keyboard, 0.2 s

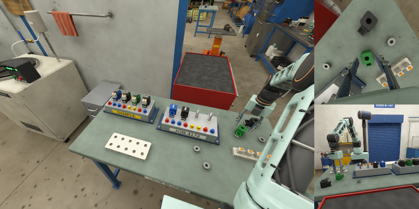R 485 572 428, -1 100 -1, 71 0 -70, 60. Base. Head 17 44. Camera 640, 0 69 72, 100 0 0

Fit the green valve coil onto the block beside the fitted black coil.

> f9
